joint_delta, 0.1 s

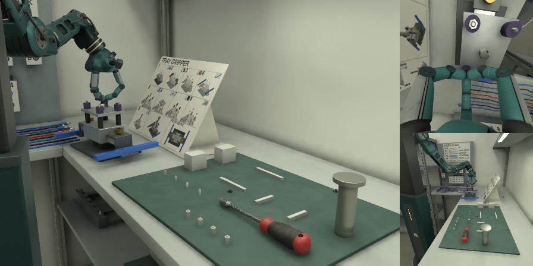R joints 26 32 73 -36 -86 -119, 502 -275 146, 0 0 -100, 1 100 0, 5, tips 0 -11 136, 9 5 136, -9 5 136. Torso joints 842. Base. Camera -734 -200 361, 92 -29 -26, -30 -95 0

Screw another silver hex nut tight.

R496519463475459584495t500506496i492495494m509494493 B500500500
